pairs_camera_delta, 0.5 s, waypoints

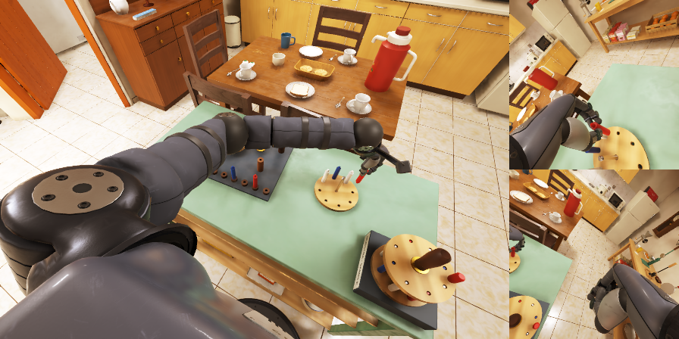R 515 63 289, 0 61 79, 63 -62 48, 0, tips 21 44 80, 18 48 125, 6 44 75, -10 40 66, -23 39 60. L 343 5 671, -1 61 79, -84 43 -34, 6, tips 16 -38 124, 24 -58 125, 6 -59 125, -10 -42 56, -22 -42 51. Base. Head 39 52. Camera 673, 0 -61 -79

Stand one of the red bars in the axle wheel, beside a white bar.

R: position x=-1 y=+0 z=+0 thumb thumb_x=+0 thumb_y=+0 thumb_z=+0 index index_x=+0 index_y=+0 index_z=+0 middle middle_x=+0 middle_y=-1 middle_z=+0 ring ring_x=+0 ring_y=+0 ring_z=+1 little little_x=+0 little_y=-1 little_z=+1 | L: position x=+7 y=+33 z=+44 rotation rx=+0.4 ry=+0.9 rz=+0.4 grip=-6 thumb thumb_x=+1 thumb_y=-14 thumb_z=-5 index index_x=-1 index_y=+6 index_z=-2 middle middle_x=+0 middle_y=+8 middle_z=-4 ring ring_x=-1 ring_y=+1 ring_z=+1 little little_x=+0 little_y=+0 little_z=+0 | base forward=+0 left=+0 turn_left=+0.0
